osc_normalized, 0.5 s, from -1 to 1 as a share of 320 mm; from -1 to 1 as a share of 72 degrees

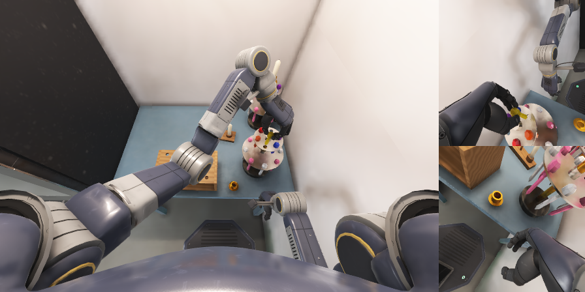R 213 -191 63, -42 1 -91, 91 0 -42, 41, tips 15 19 124, 24 75 126, 7 74 125, -10 40 66, -22 39 60. L 414 -176 344, 0 -1 -100, 49 87 -1, 13, tips 15 -31 124, 24 -59 126, 7 -60 125, -10 -43 56, -22 -42 51. Base. Head 0 59. Camera 100 -1 785, 52 0 -86, 0 -100 0

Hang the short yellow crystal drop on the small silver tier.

[0.000, 0.000, 0.000, 0.000, 0.000, 0.000, 0.15, 0.000, 0.000, 0.000, 0.000, 0.000, 0.000, 0.000, 0.000, 0.000, 0.000, 0.000, 0.000, 0.000, 0.000, 0.000, -0.004, 0.000, -0.044, 0.001, 0.015, 0.000, 1.00, -0.003, 0.002, 0.002, 0.000, 0.000, 0.000, 0.000, 0.000, 0.000, 0.000, 0.000, 0.000, 0.000, 0.000, 0.000, 0.000, 0.000, 0.000, 0.000, 0.000]
